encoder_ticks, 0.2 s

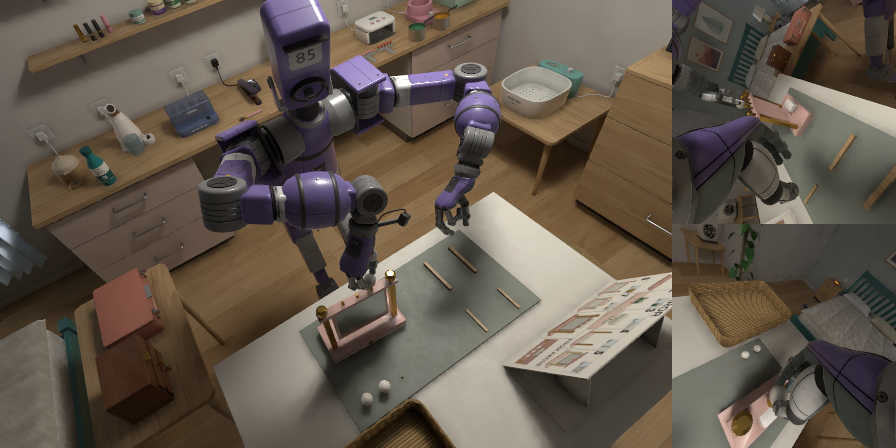R joints 140 30 -112 106 94 -95 141, 480 -120 280, -4 20 -98, 33 -92 -21, 18, tips 14 31 123, 24 64 125, 6 65 125, -10 43 56. L joints 102 68 -79 116 102 -54 -67, 473 173 232, 47 -2 -88, 17 98 7, 34, tips 15 -22 125, 24 -71 126, 7 -71 125, -10 -40 66. Torso joints 459. Base. Camera 935 -371 1087, -60 26 -75, 55 82 -15
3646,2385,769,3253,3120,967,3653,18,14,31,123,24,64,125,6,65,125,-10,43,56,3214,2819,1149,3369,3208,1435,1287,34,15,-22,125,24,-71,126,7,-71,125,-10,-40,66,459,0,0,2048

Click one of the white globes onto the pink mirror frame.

3641,2399,769,3271,3103,987,3668,3,16,48,118,22,56,123,6,55,121,-10,43,56,3214,2819,1149,3370,3207,1435,1287,34,15,-22,125,24,-71,126,7,-71,125,-10,-41,65,459,0,0,2048
